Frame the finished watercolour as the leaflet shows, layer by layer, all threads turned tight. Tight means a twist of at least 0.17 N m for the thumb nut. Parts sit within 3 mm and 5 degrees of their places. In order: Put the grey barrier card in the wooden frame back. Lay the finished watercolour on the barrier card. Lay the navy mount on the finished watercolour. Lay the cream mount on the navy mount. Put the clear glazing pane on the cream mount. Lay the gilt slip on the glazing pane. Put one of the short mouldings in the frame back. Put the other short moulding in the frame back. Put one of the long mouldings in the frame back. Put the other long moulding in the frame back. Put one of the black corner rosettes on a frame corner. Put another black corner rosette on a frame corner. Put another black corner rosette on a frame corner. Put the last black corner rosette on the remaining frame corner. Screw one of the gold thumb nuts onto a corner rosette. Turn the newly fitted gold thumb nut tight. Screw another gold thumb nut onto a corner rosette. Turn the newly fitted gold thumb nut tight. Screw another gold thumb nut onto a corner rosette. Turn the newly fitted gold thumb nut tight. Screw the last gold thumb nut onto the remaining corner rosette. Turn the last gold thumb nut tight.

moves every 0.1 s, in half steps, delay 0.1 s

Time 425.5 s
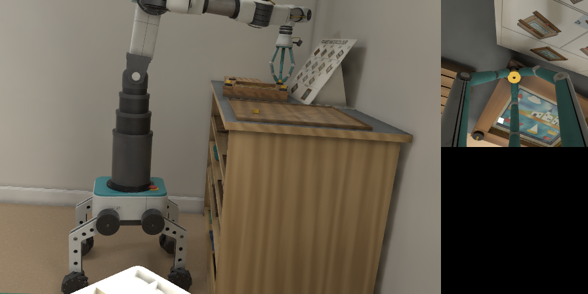C514 R574542756500600500477500403018t500484699i514507699m487508699e533475676

R494496500500654500500e497512506
R494496500500626500500
R494498500500580500500
hold
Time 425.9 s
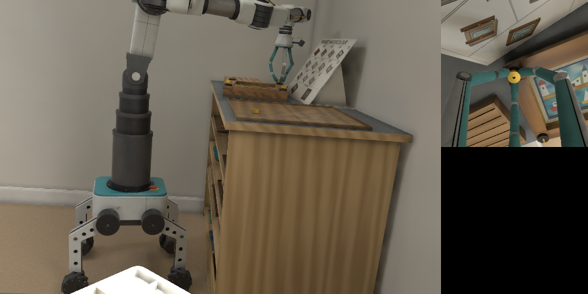C514 R574542756500600500411500454018t500484699i514507699m487508699e533477676

Ri483495494m513487494
hold
R497498500m512486494
hold
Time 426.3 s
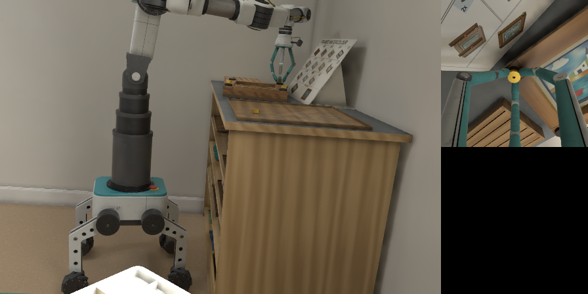C514 R574542756500600501405500469018t500484699i513507699m488509699e533477676

hold
Ri484494494m511485494
hold
Rt500511497i486495495m510488495
R497498500500498500500t500505499i494498498m504495498
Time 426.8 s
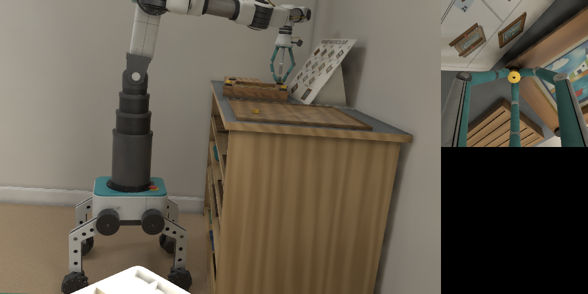C514 R574542756500600500405500468018t500484699i513508699m488508699e533477676

R497498500500494500500t500499500i501500500m500501500
R497498500500476500500i501501500m499501500
R497498500500458500500t500499500i502501500m499501500
R497498500500458500500t500498500i502501500m498501500
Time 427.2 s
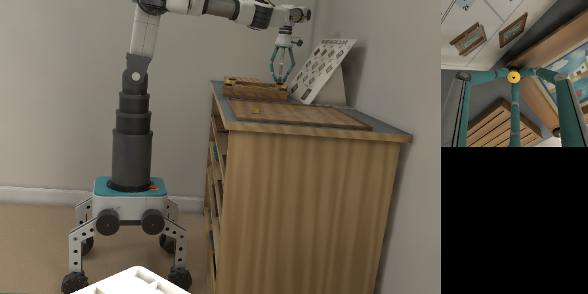C514 R574542756500600500407500464021t500482700i515508699m487510699e533477676

Rt500496500i504502500m496502500
Rt500495500m495502500
Rt500498500m496501500
Ri501501500m498500500
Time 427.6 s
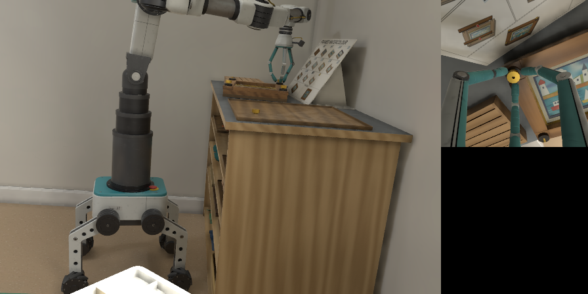C514 R574542756500600501415500448030t500478700i518510699m483512699e533477676

hold
Rt500505500i496498500m504497500
Rt500505500
Rt500505500m504497500
Rt500502500m501499500
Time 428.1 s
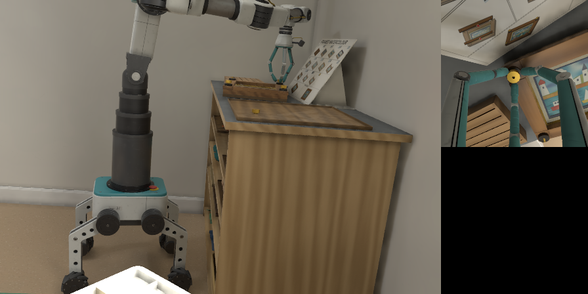C514 R574542756500600501415500448025t500481700i516510699m484510700e533477676

Rt500508497i491495497m509495497
Rt500516494i482489492m518489492
R496498501499504499500i483490493m517490493
R496498501499520499500t500517494i481489492m519489492
R496498501500534500500i481489492m520488491
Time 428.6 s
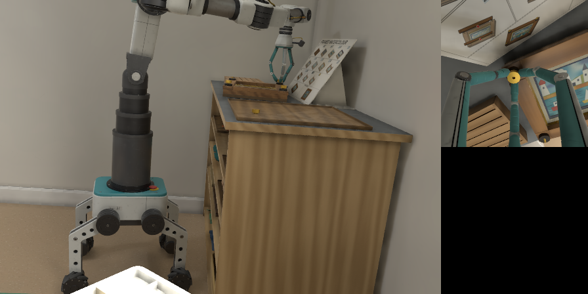C514 R574542756500600500414500449018t500484699i513507698m487508699e533477676

R496498501500546500500t500519493i478488490m522486490
R496496501500548500500i476488490m522485490
R497496500500550500500t500520493m520484490
R497496500500550500500t500517494i478490491m516484492
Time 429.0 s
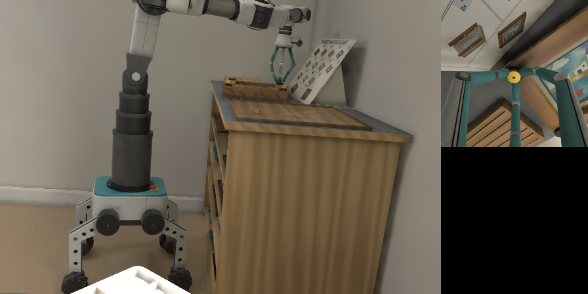C514 R574542756500600500404500472017t500484699i514506698m490510698e533477676

R497496500500550500500t500519493i474489489m517482490
R497496500500550500500t500522492i471489488m520479489
R497498500500550500500t500523491i470488487m521478488
R497496500500546500500i469489486m521477487
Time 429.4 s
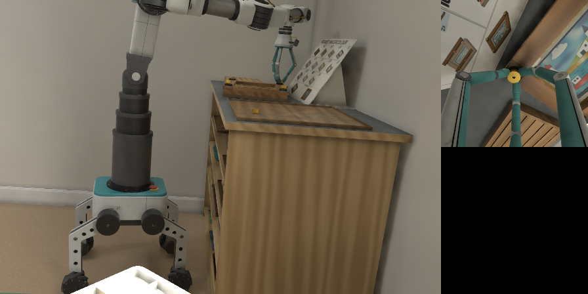C514 R574542756500600500400500500017t500484699i514506698m490510698e533477676

R497496500500536500500m520476487
R497496500500526500500
R497496500500520500500
R497496500500518500500i469490487m519474488
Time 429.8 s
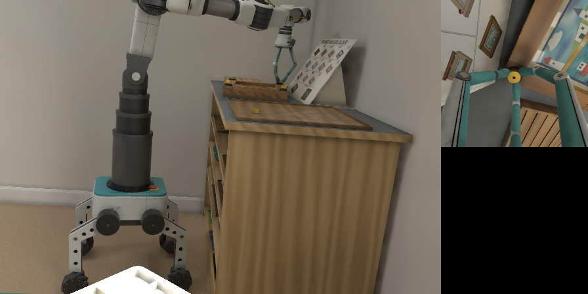C514 R574542756500600500402500520017t500484698i514506698m490510698e533477676

R497496500500518500500
R496496501500518500500
R496496501500516500500m519473487
R496496501500516500500
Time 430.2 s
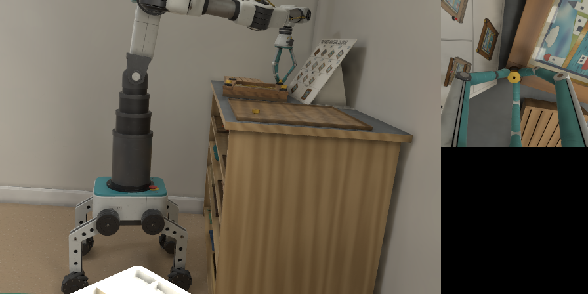C514 R574542756500600501405500530017t500484698i513506698m490510698e533477676

R497496500500516500500
R497496500500518500500i469490486m518472487
R497496500500518500500
R497496500500518500500
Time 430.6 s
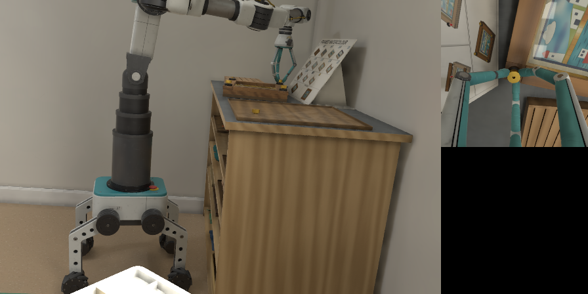C514 R574542756500600501408500538017t500484698i513507698m490509698e533478676

R497498500500496500500
Ri471490487m518471487
hold
hold
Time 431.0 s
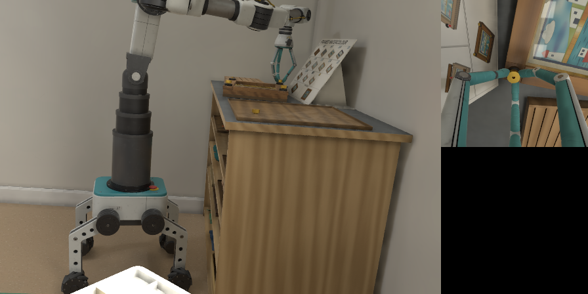C514 R574542756500600501407500538017t500483698i511508698m489508698e533478676

hold
Rt500515495i482492493m515486493
Rt500504499i496498499m503495499
Rt500499500i501500500m499500500
Rt500498500i501501500m498500500
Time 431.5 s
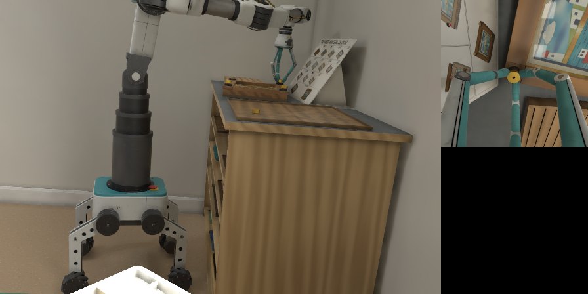C514 R574542756500600501407500538018t500483699i512509698m489510699e533478676

Rt500498500i501501500m498500500
Rt500498500i501501500m498500500
Rt500494500i506503500m492503500
Ri508503500m491503500
Rt500495501i507503501
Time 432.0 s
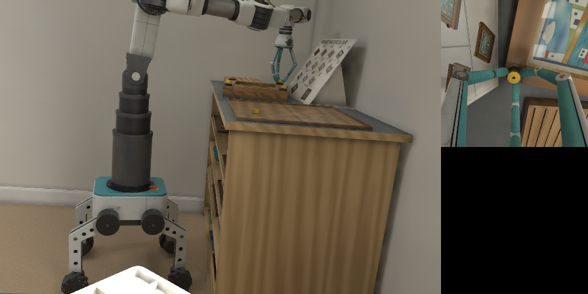C514 R574542756500600501408500538026t500479699i515510698m485511699e533478676

Ri504501501
R496492501
R496478501
R497466500
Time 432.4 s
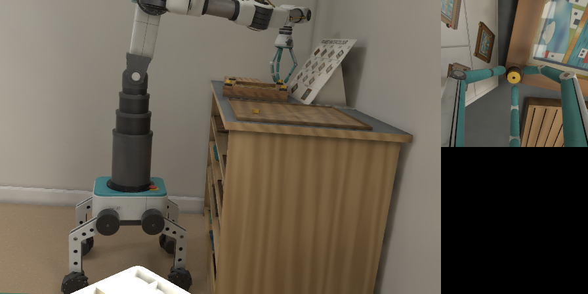C514 R574542756500600501408500538039t500474700i522513699m477514699e533478676

R496464496m500499501
R495470491500496500500
R493478484500494500500
R490486469500488500500i501500500
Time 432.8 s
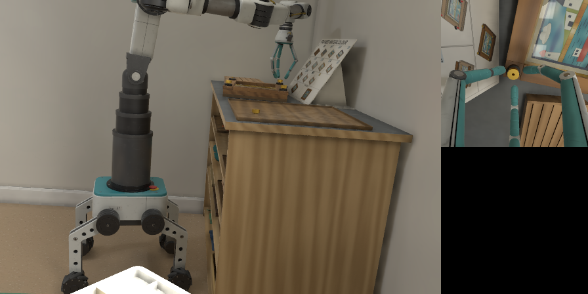C514 R574537756500600501407500538039t500474700i522513699m477513700e533475676

R481492433499476499500
R473496397499462499500
R468498374500454500500
R465496366499450501500
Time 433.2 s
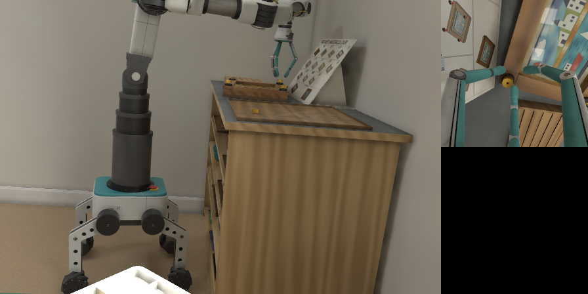C514 R571535746501600500404501526039t500474700i523513699m477513700e537476664

R462498366499450501500
R464498367499450501500
R464498367499450501500e492500362
R464498367499450501500e485490364
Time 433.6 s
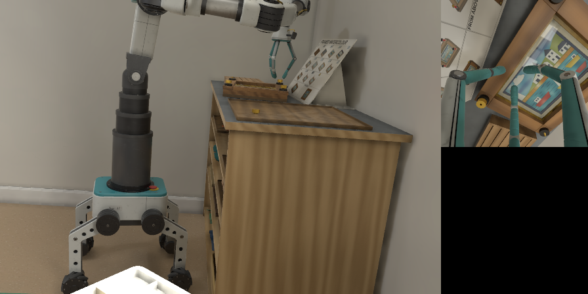C514 R566535724501600501400501498039t500474700i523513699m477513700e539480639

R464498367497450503500e476488366
R464498367497450503500
R465496369499450501500
R465498369499450501500
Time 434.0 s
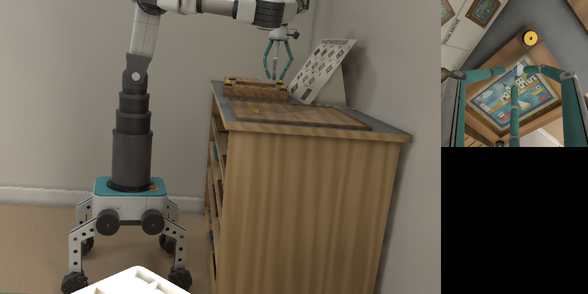C514 R560535701501600501405501469039t500474700i523513699m477513700e535478616

R465498369499450501500
R464498367499450501500
R464498367499450501500
R464496367499452501500
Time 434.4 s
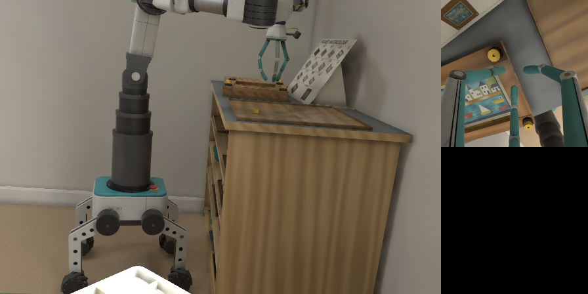C514 R554535678501600501418501443039t500474700i523513699m477513700e526478595

R465496369499452501500
R465498369499450501500
R465498369497450500500
R465498369497450500500
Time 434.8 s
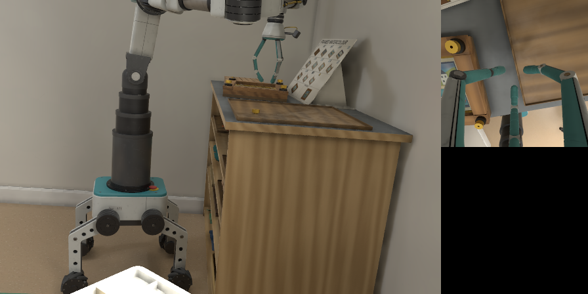C514 R549535656500600501438501422039t500474700i523513699m477513700e512477576

R464496370499450501500
R464498367499450501500
R464496367500450500500
R465496369500450500500
